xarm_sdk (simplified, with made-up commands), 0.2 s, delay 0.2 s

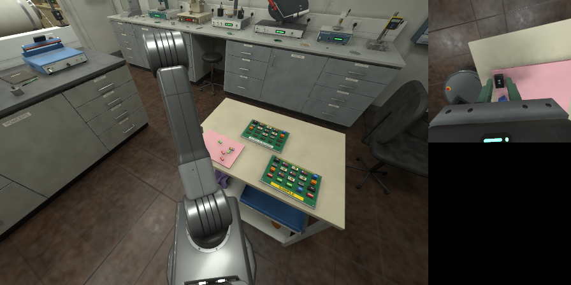R 520 49 36, 0 0 -100, 75 -67 0, 30. Base. Camera -90 -7 737, 66 -6 -75, -9 -100 0
arm.set_servo_cartesian([519.9, 49.4, 36.5, 180.0, 0.0, 48.3])
arm.set_gripper_position(229)
base.move(0.0, 0.0, 0.0)

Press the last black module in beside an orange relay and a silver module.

arm.set_servo_cartesian([519.4, 49.2, 31.2, 179.9, 0.0, 48.8])
arm.set_gripper_position(0)
base.move(-0.1, -0.1, 0.0)
